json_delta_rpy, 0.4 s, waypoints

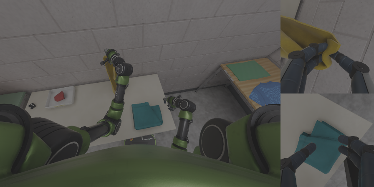R 383 -235 1074, 16 2 -99, -74 -66 -13, 43, tips 0 -30 145, 12 29 147, -12 29 147. L 632 224 1363, 65 50 -57, 46 34 82, 0, tips 0 11 146, 12 -7 146, -12 -6 147. Base. Head 0 62. Camera 97 0 1824, 47 0 -88, 0 -100 0

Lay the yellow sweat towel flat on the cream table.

{"right": {"position": {"x": 0.6, "y": -2.3, "z": -0.7}, "grip": 0.33, "thumb": {"thumb_x": 0.0, "thumb_y": -0.2, "thumb_z": -0.1}, "index": {"index_x": 0.0, "index_y": -0.5, "index_z": 0.5}, "middle": {"middle_x": 0.0, "middle_y": -0.7, "middle_z": -0.7}}, "left": {"position": {"x": 0.8, "y": -3.0, "z": 0.3}, "rotation": {"roll": 0.0, "pitch": -0.1, "yaw": 0.0}, "thumb": {"thumb_x": 0.0, "thumb_y": -33.1, "thumb_z": -21.4}, "index": {"index_x": 0.0, "index_y": 26.6, "index_z": -15.0}, "middle": {"middle_x": 0.0, "middle_y": 26.7, "middle_z": -15.5}}, "base": {"forward": -11.9, "left": 24.8, "turn_left": 0.7}}
